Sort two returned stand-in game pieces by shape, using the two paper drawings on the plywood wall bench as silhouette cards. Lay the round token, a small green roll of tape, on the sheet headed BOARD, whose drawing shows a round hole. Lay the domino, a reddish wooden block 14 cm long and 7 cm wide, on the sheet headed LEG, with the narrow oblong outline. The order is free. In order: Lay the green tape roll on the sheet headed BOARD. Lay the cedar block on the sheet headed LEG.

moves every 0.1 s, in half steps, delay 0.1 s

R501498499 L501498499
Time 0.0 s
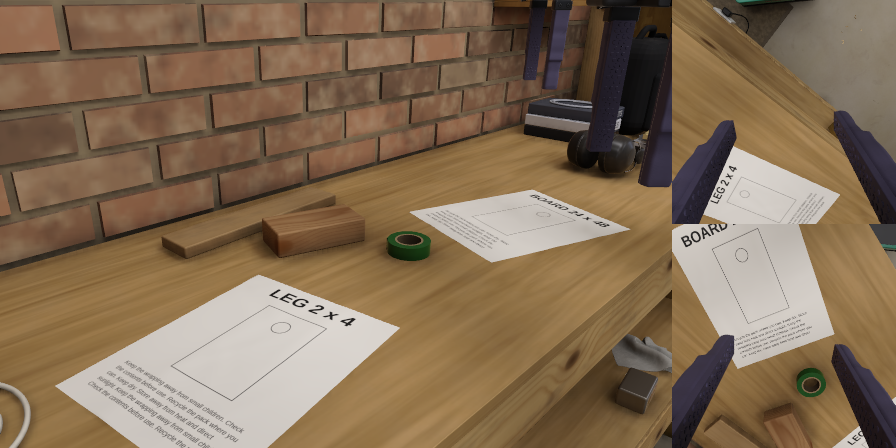C523 R571529447500600500497500400080e644482452 L553530348500600500497500400080e581483280

R494506494500500503500
R482518490
R465534484501500507500
R447550476501500513500 L501500499
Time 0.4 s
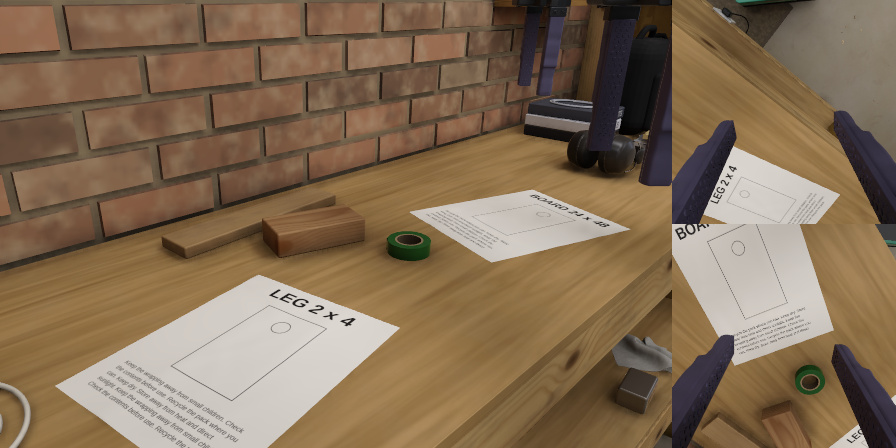C523 R567533445497600500497500400080e642483453 L553530348500600500497500400080e581483281

R434560469500500514500
R428566466501500516500
R426566466501500518500
R426566466498500518500
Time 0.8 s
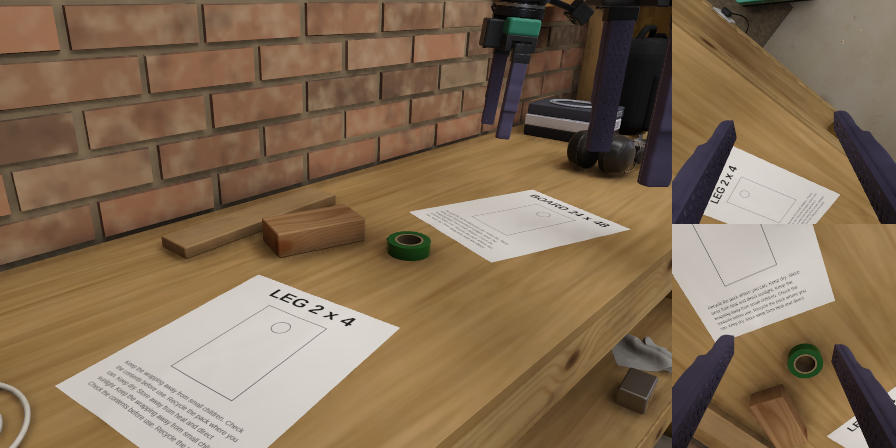C523 R551548438488599501496501400080e632481451 L553530348500600500497500400080e581483281

R427566468498500518500
R428568469501500518500
R433570471500500517500
R440572475500500514500
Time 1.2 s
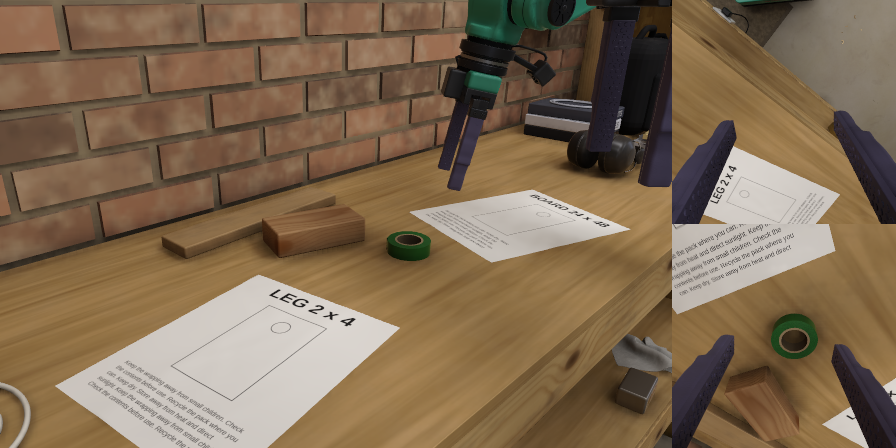C523 R537562433479598502496501400080e621479447 L553530348500600500497500400080e581483280

R456562484500500511500
R475546491
R489526497
R497508500
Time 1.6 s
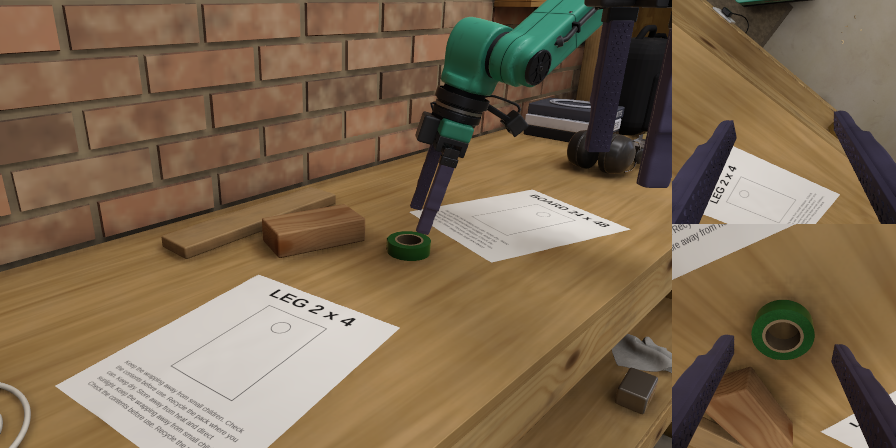C523 R528575430473596501496500400080e610482442 L552530348500600500497500400080e582483280

hold
hold
hold
R501500499
R500502500
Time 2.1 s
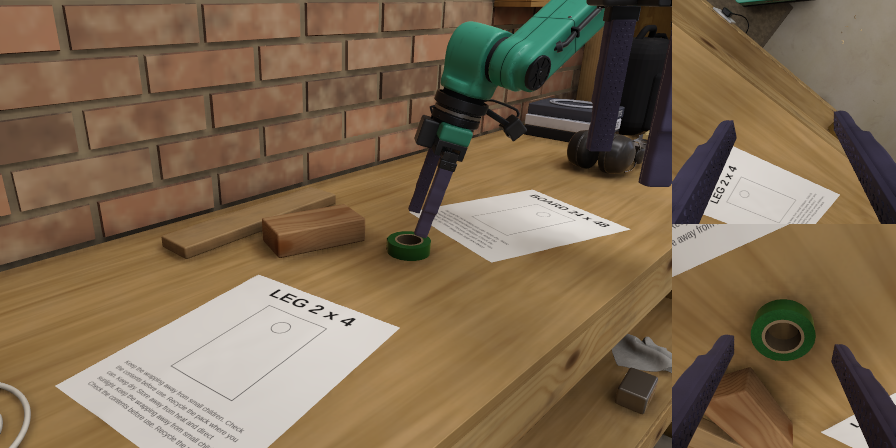C523 R528575430473596501496500400080e609482443 L553530348500600500497500400080e581483280

R497514500
R494526500
R492534500
R492534500
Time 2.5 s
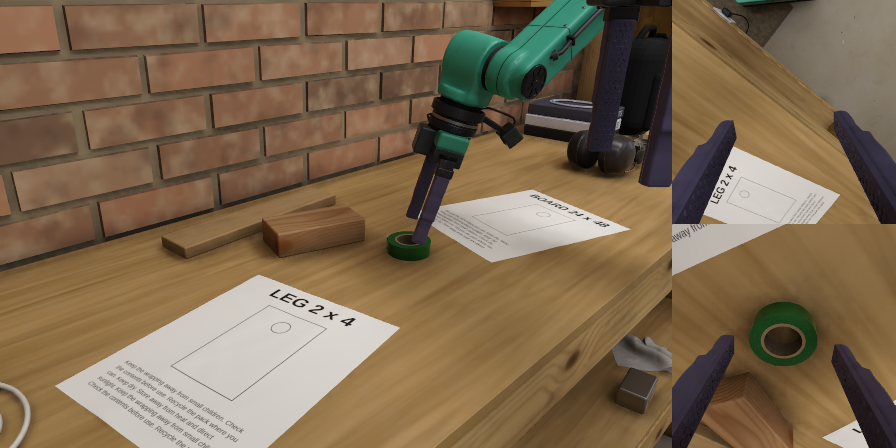C523 R527579430473596501496500400080e606484441 L553530348500600500497500400080e581483280

R494524500
R497514500
hold
hold
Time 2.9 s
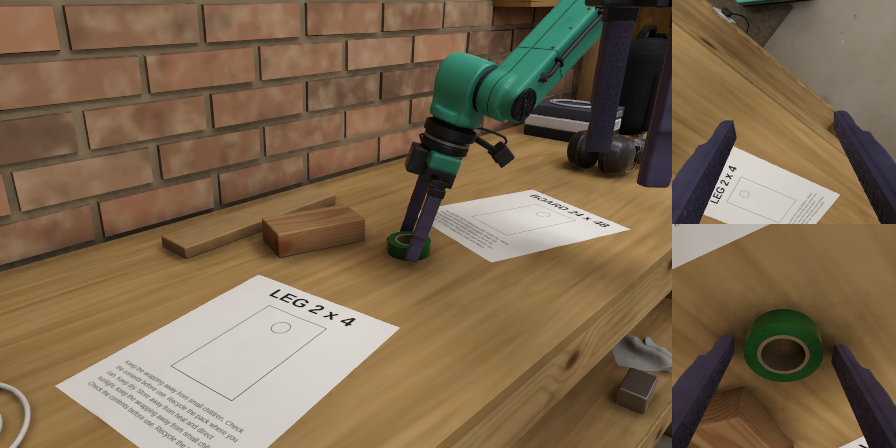C523 R525584430473596501496500400080e604486440 L552530348500600500497500400080e581483280

hold
R501500499500500500460
R501500499500500500460
R503498500500500500460
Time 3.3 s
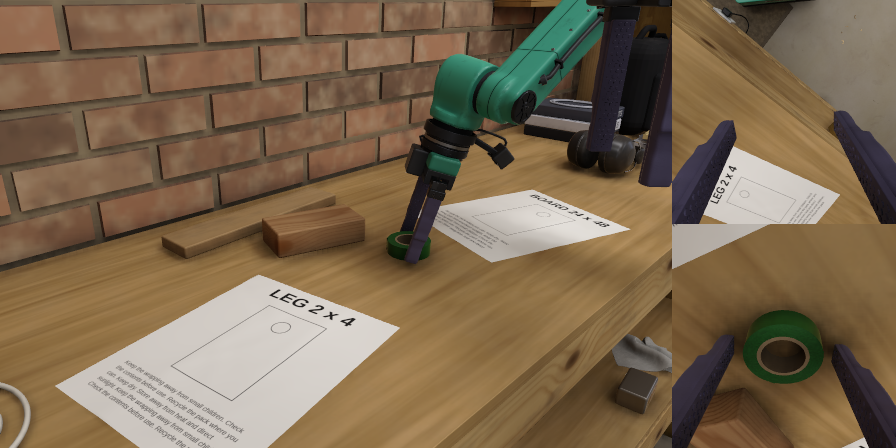C523 R525584430473596501496500400080e604486440 L553530348500600500497500400080e582483280

hold
hold
hold
R501498499501500501460
R501498499501500501490
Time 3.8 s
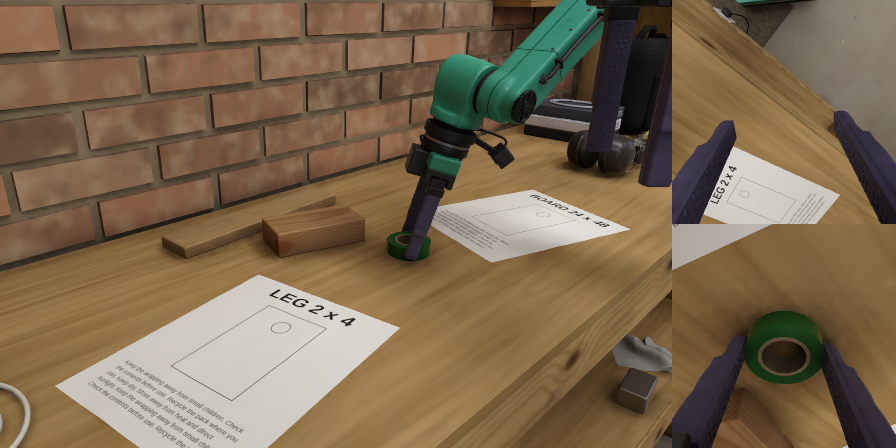C523 R525584430473596501496500400060e604486440 L553530348500600500497500400080e581483280

R501496499499498501490
R501486499499500501490
R501472499500500500500
R504456499
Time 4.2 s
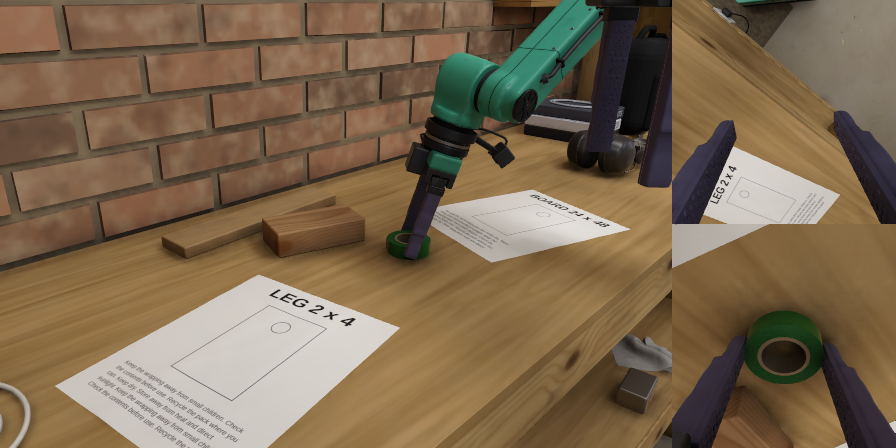C523 R525583430472596501496500400060e605486441 L553530348500600500497500400080e581483280

R504448499
R503456500
R503470500
R500484500
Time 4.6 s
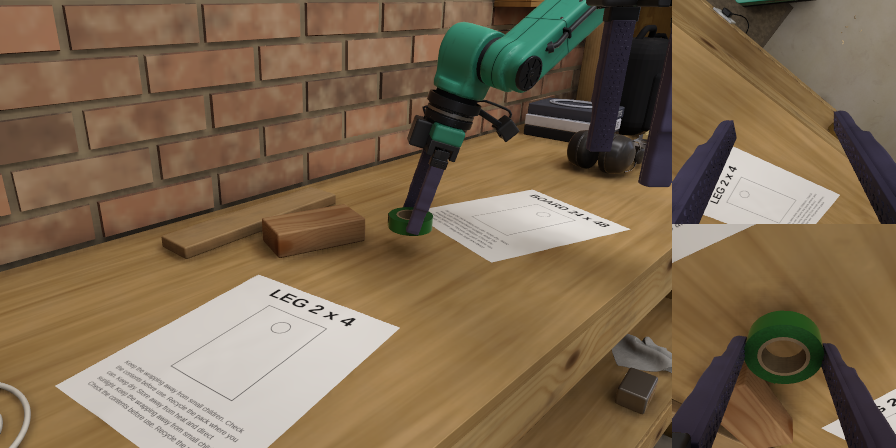C523 R526574430472596501497500400060e608483442 L553530348500600500497500400080e581483280

hold
R501498499
hold
R507496502
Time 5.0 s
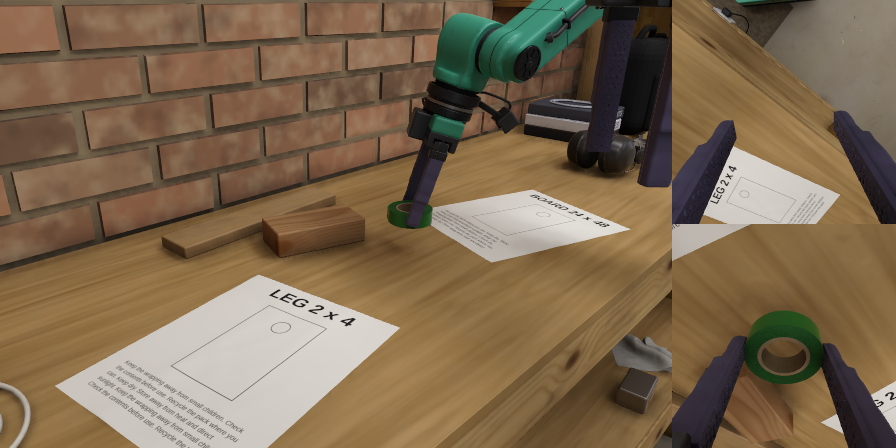C523 R525572430472596501497500400060e608482442 L552530348500600500497500400080e581483280

R518496510
R535498522
R559500535
R574498545
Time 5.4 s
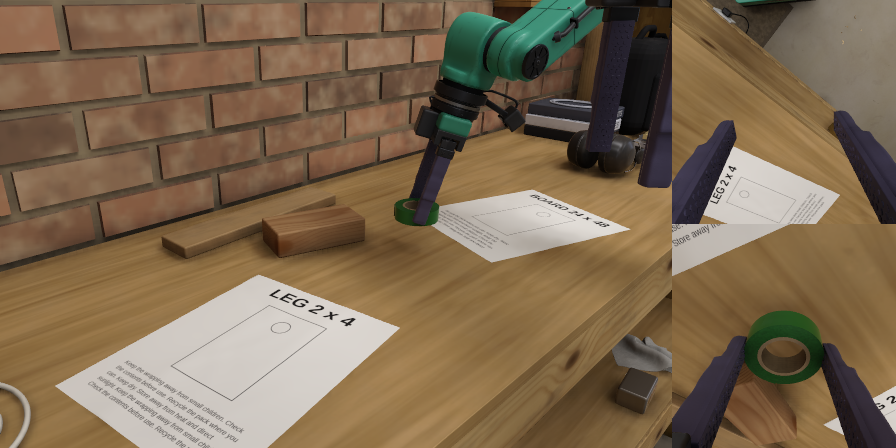C523 R529572432472596501497500400060e613482444 L552530348500600500497500400080e581483280

R573498544e576524538
R569500539e570530529
R564500535e562518518
R563500534e551478501
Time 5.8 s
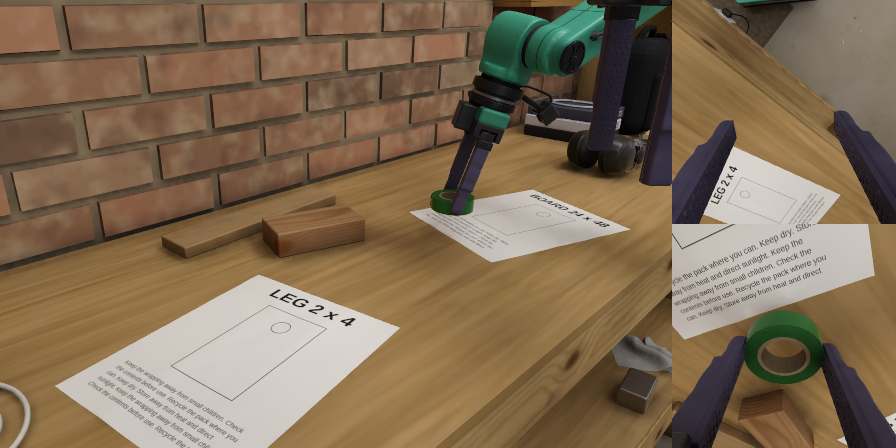C523 R544572442471596500497500400060e630488453 L553530348500600500497500400080e581483280

R567498538e543444487
R577500545e543436478
R585500551e544440474
R588508554e543454475
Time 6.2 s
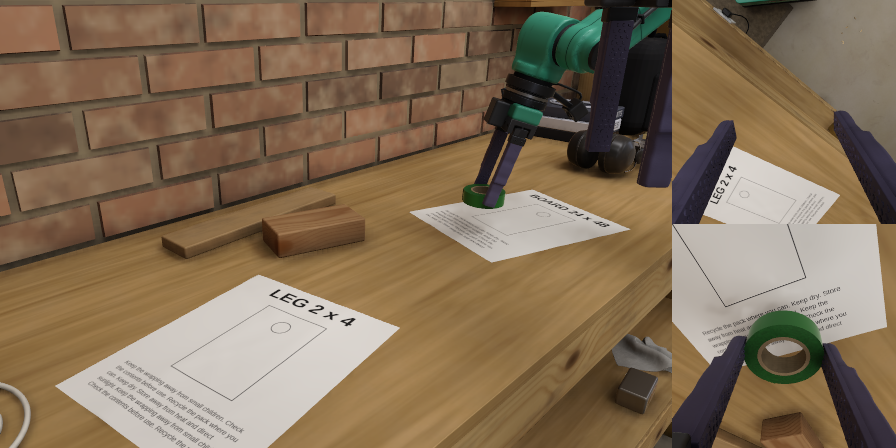C523 R558572450472596501497500400060e641479451 L552530348500600500497500400080e581483280

R584524552e533470482
R564538541
R535546522
R515542507
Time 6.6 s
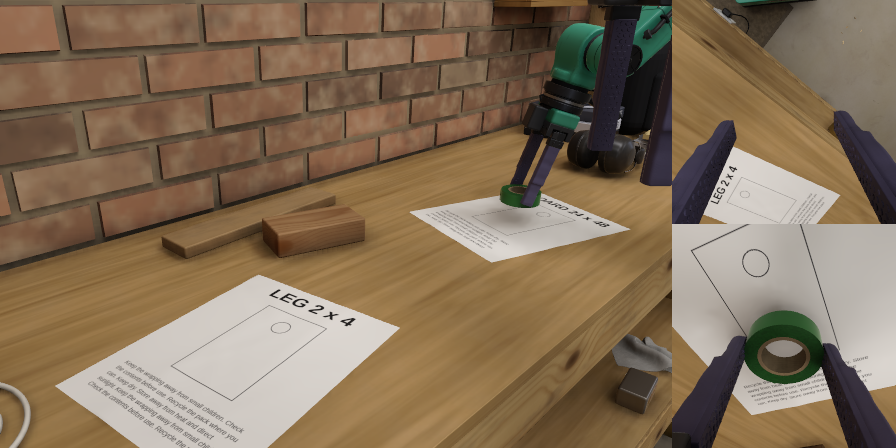C523 R575577460472596501497500400060e648472447 L553530348500600500497500400080e581483281

R506528503
R504514499
R503502497
hold
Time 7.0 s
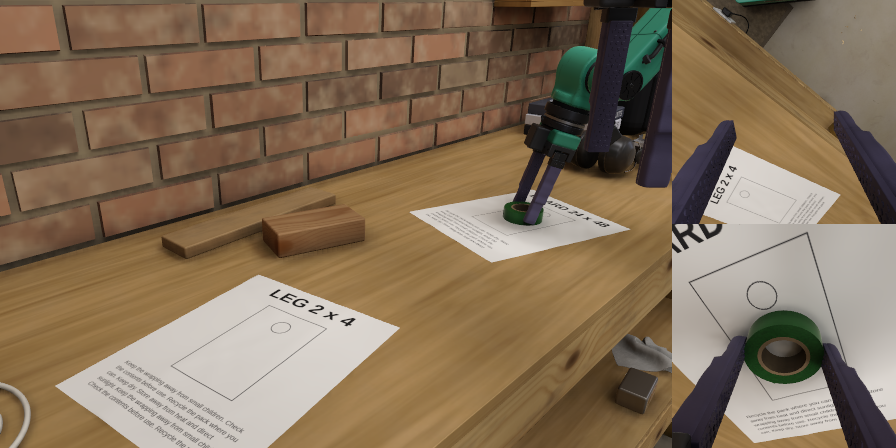C523 R577584462472596501497500400060e646475449 L552530348500600500497500400080e581483281

hold
hold
hold
hold
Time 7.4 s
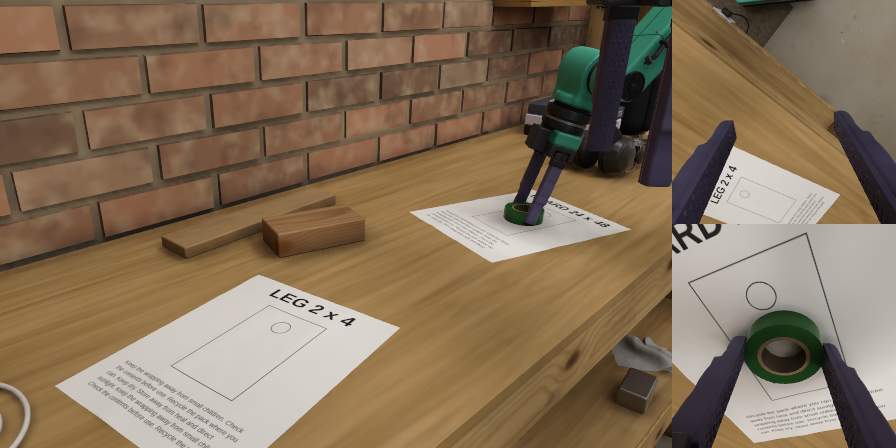C523 R577584461472596501497500400060e646475449 L553530348500600500497500400080e581483280

hold
hold
R501498499500500500520
hold
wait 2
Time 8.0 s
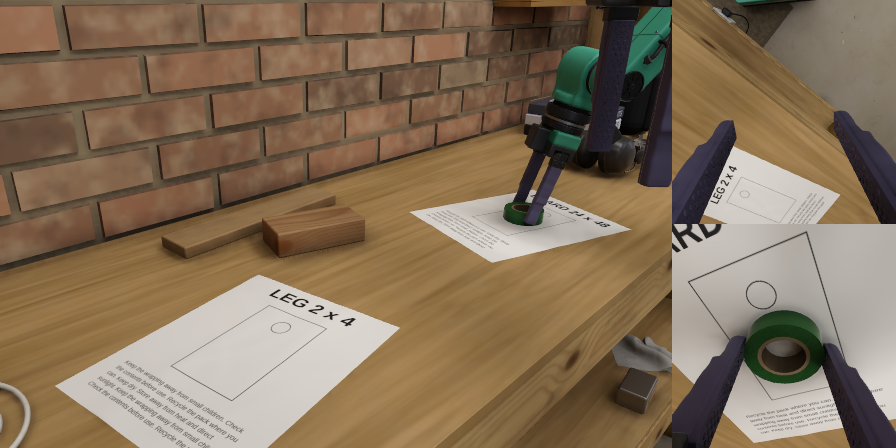C523 R577584461473596501497500400080e646475449 L553530348500600500497500400080e581483280

hold
hold
R504488499
R507470499
R509446497
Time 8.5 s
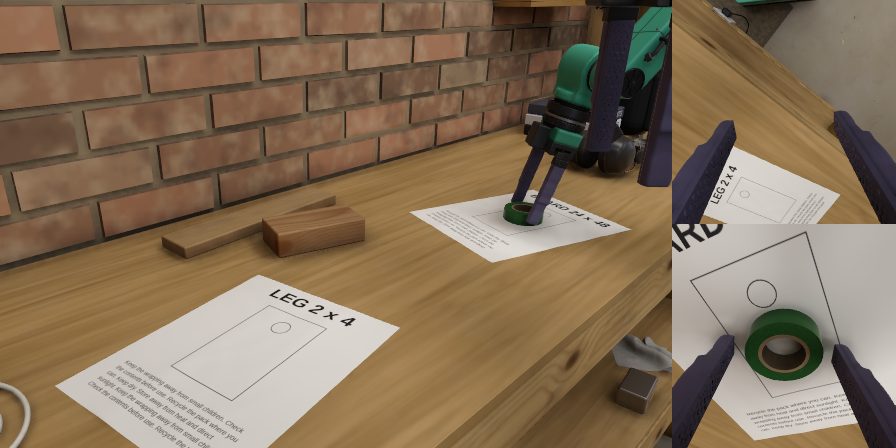C523 R577581461472596501497500400080e647473448 L553530348500600500497500400080e581483280

R507422496501498501500
R483420491500492506500
R442436483498486510500
R408460480498480513500
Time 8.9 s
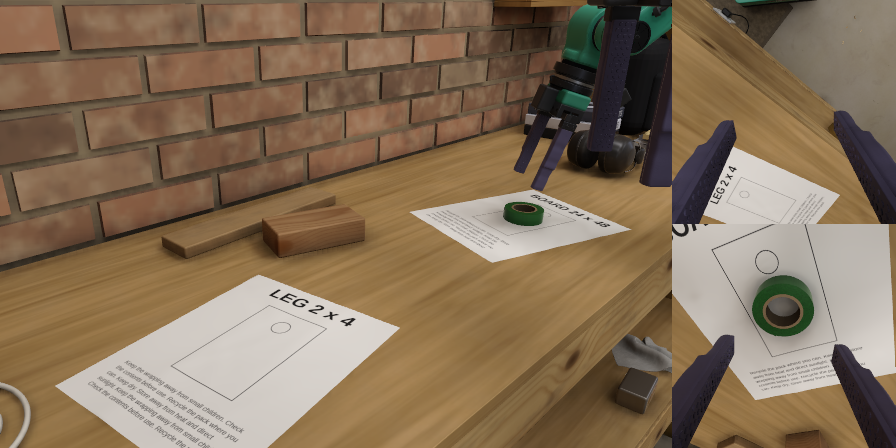C523 R575567460469595500501501400080e653469444 L553530348500600500497500400080e581483281

R393484481498478513500
R389494480497478514500e450566537
R389496477498478516500
R404496479498482516500
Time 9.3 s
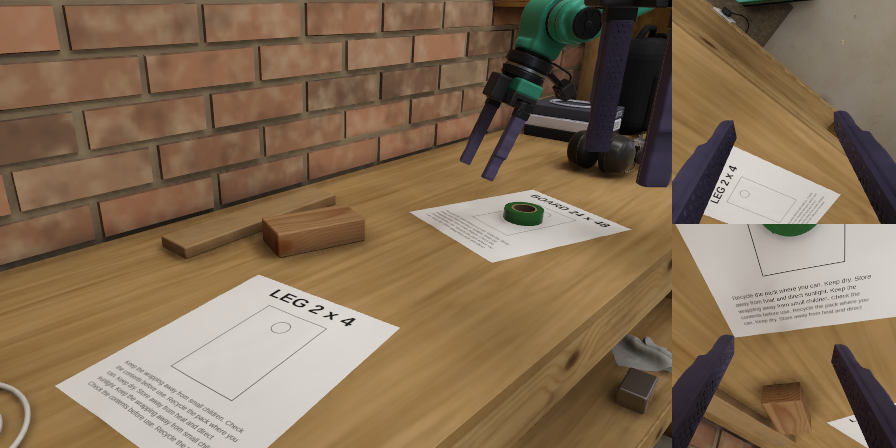C523 R551564456461592493517499401080e646480452 L552530348500600500497500400080e581483280

R427496482498486513500
R441494488500488511500
R446496493498490510500e462648492
R431500492497488511500
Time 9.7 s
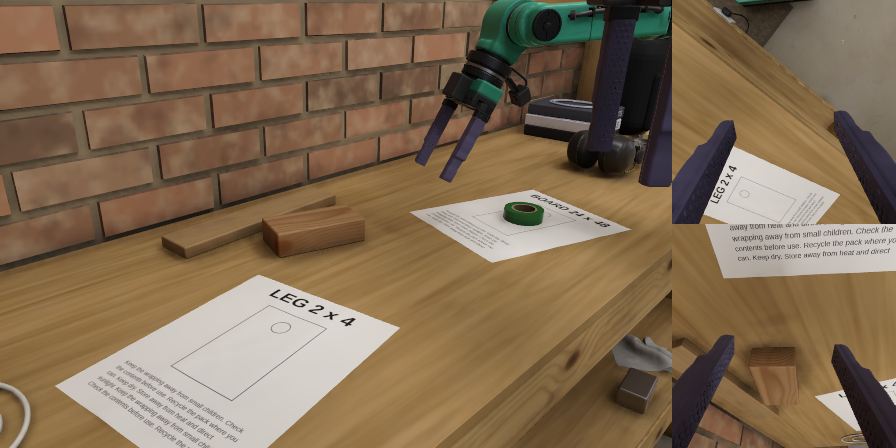C523 R535563453455588486528500404080e638505456 L553530348500600500497500400080e581483280

R404504479497484514500
R396510470497482514500
R401518470497484511500
R427524476500490508500
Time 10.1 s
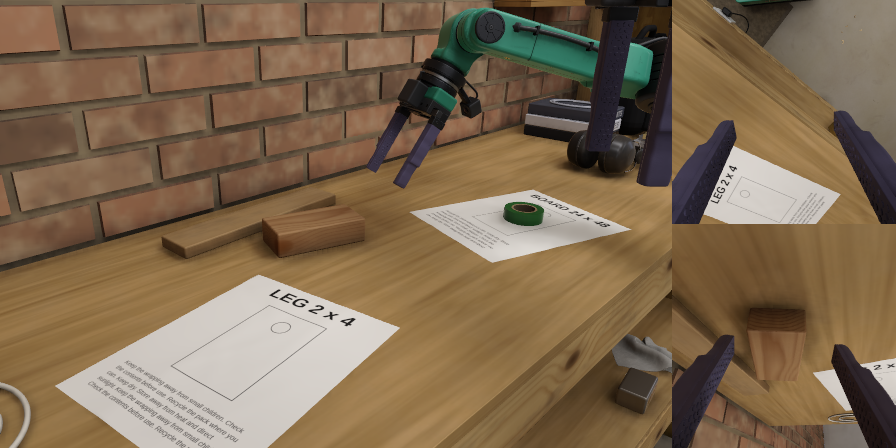C523 R512566448450583476541498409080e614528445 L552530348500600500497500400080e581483280

R455524482503496506500
R480516491
R496506499
R501500501501500501500
